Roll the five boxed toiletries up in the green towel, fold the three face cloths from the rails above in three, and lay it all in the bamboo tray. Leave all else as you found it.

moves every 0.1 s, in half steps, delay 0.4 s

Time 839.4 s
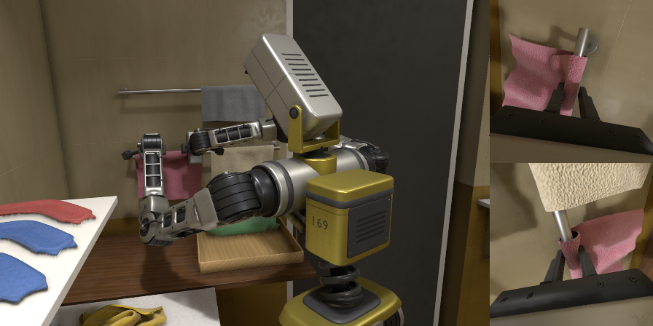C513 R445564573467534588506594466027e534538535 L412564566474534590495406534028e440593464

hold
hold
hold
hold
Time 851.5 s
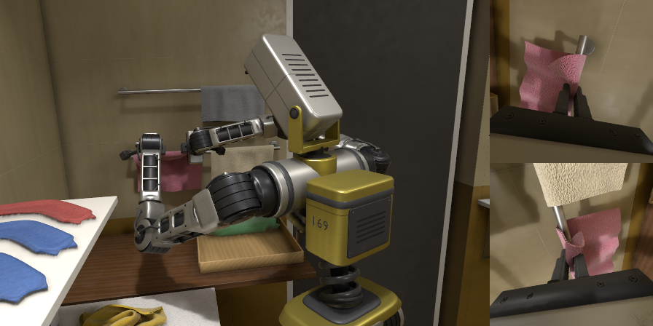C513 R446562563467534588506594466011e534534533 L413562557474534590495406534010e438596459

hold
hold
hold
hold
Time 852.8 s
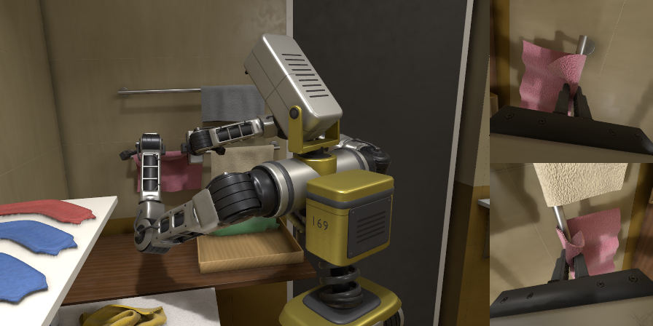C513 R446562563467534588506594466011e534534533 L413562557474534590495406534010e438596459

R505492480 L505492480500500500497
R505492474500500500497 L505492474
R504492472500500500500 L506492473
R504492469 L504492472499500499500e497504492
R504494469499500499500 L506494470496500499500e497502492
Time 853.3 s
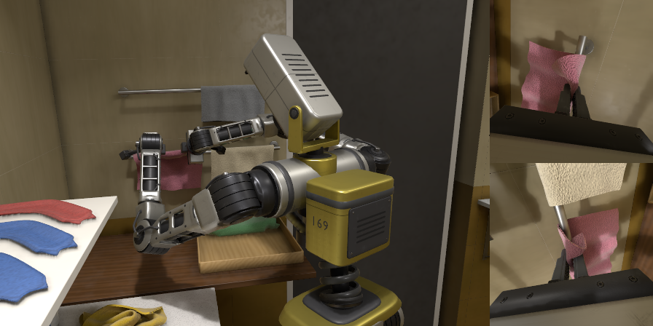C513 R447561562467534588506594466009e534534533 L414561556474534590495406534006e437596458

R506496467496500499500 L506494467496500499504
R507496466493500499500 L506496464493500499500
R509498467493500499500 L506498467493500499500
R506498470 L506496470493500499500
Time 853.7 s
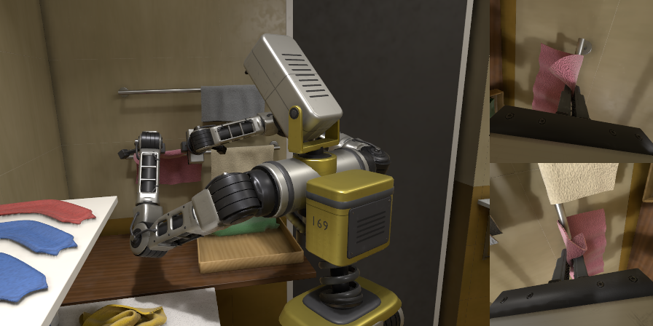C513 R448559556467534588506594466009e533532532 L415560550474534590494406534004e436597456

R505498477496500499500 L505498477
R502500483 L502500483497500500500
L501502493
R500500497
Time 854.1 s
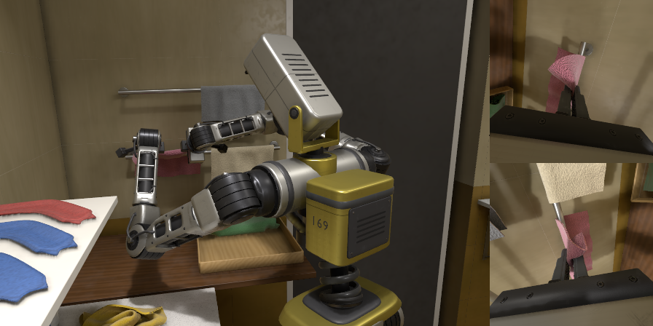C513 R449559548467538587507592462009e533531530 L416559543474538589494408538004e434597453

hold
hold
hold
hold
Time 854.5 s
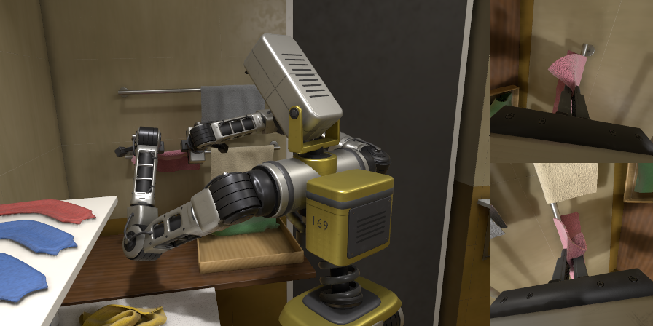C513 R450559545467539586507592461009e532530529 L417559539474540588493409540004e433596451

hold
hold
hold
B494500504
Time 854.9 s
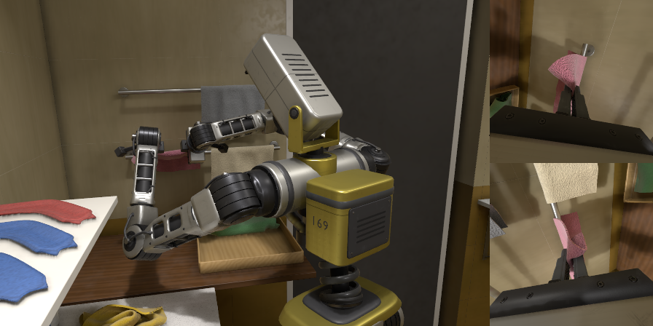C513 R450558545467540586507592461009e532530529 L416558539474540588493409540004e433596451

B480500514
B465499525
R503496491 L503494489 B456499531
B459499529
L499502501 B472499521
L498504507 B487499506
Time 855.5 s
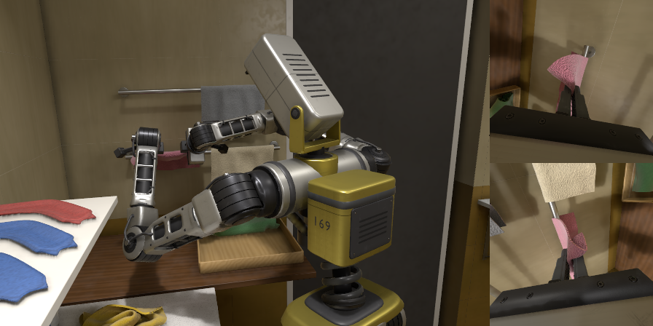C513 R450559541466540585508591460009e533530526 L416559535473541587493409540004e435596447

B487500487
B475501468
R506496497 L504496499500500500500 B460502454
L509492497 B455502450
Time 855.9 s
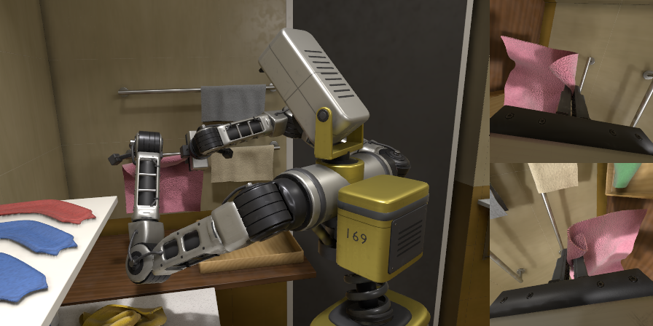C513 R452558518459539582511592462009e535530512 L420558509466540585490408539004e445596424

R503498500 B460502456
B474501471
L494504501
R494504501 L494504501
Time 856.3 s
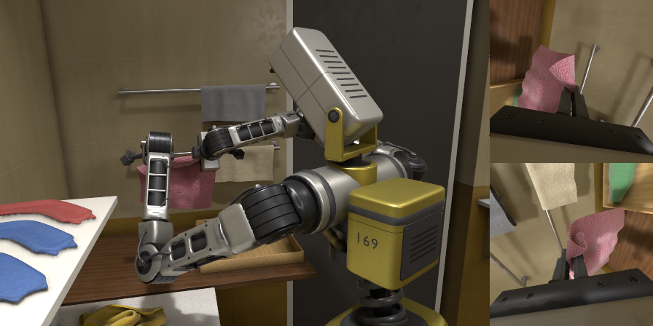C513 R466559519466540585508592461009e548530505 L432559513473541587492409540004e451596425

hold
hold
hold
hold
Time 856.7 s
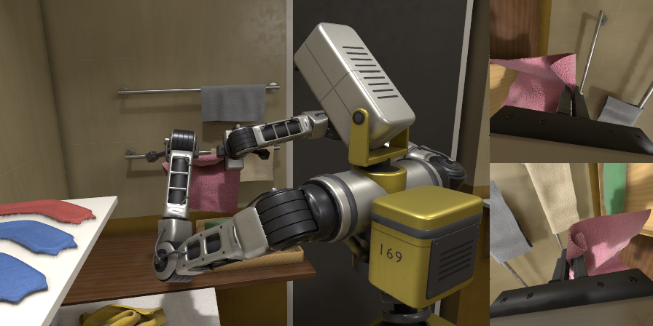C513 R482558517474539588504592460009e563530496 L449558514481540589496409541004e458596425

hold
hold
R500494500e500494500 L500492500e500494500
R500478500e500478500 L500478500e500478500
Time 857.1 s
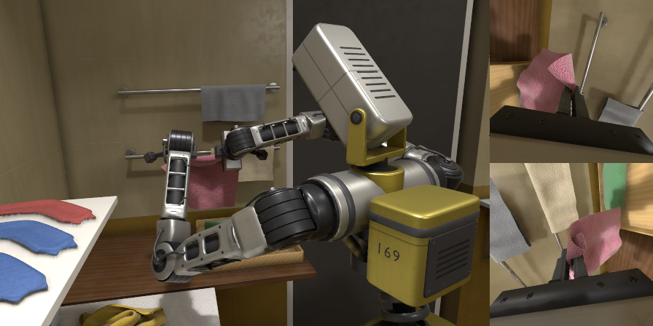C513 R481559517473539588504592460009e562530496 L447558514480541589496409541004e458596425

R500462500e500462500 L500462500e500462500
R501452498e500454500 L501454498e499454502
R500452500e500454500 L500452500e499454502
R500456500e500456500 L500456500e500456500
